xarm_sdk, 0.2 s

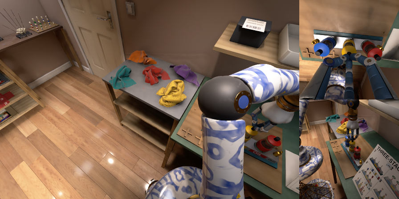R 470 -62 182, 0 -1 -100, -41 -91 1, 3, tips 0 -8 147, 9 5 147, -9 5 147. Base. Camera 4 192 682, 53 34 -78, 54 -84 0
arm.set_servo_cartesian([469.8, -62.2, 181.9, 179.5, -0.3, -24.0])
arm.set_gripper_position(15)
arm.move_thumb(0.0, -7.7, 147.1)
arm.move_index(8.9, 5.1, 147.2)
arm.move_middle(-8.5, 4.9, 147.1)
base.move(0.0, 0.0, 0.0)

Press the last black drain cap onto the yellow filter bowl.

arm.set_servo_cartesian([469.8, -62.1, 181.2, 179.5, -0.3, -24.0])
arm.set_gripper_position(0)
arm.move_thumb(0.0, -4.5, 146.1)
arm.move_index(4.4, 2.9, 146.2)
arm.move_middle(-4.9, 2.7, 146.1)
base.move(0.1, 0.0, 0.0)
